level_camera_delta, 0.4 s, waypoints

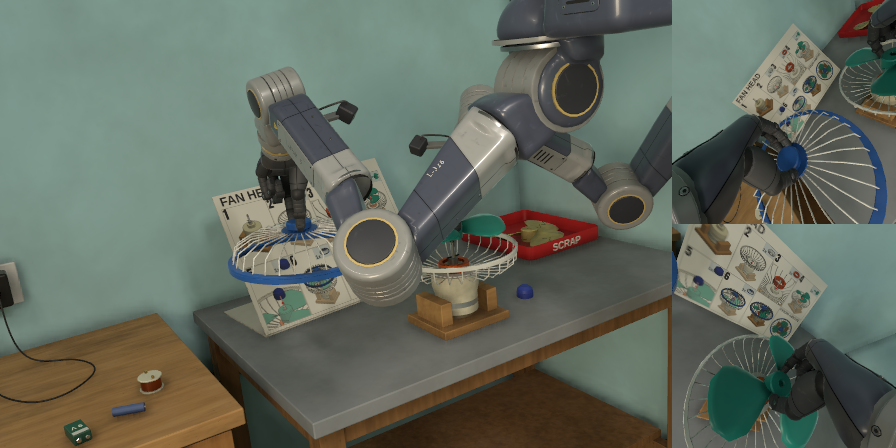R 169 343 1233, 3 100 4, -34 -3 94, 22, tips 16 21 124, 15 70 125, 7 45 62, -10 43 56, -22 42 51. L -94 271 1089, 0 100 0, 15 0 -99, 33, tips 16 -22 124, 24 -71 126, 6 -71 125, -10 -43 56, -22 -42 51. Base. Camera 541, -3 25 97, 99 12 0

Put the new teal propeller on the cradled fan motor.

R500511500500500500485t502526493i503474492m500499501r500500500l500500500 L500499500500500500485t503462485i497521494m500519492r500500500l500500500 B500500500
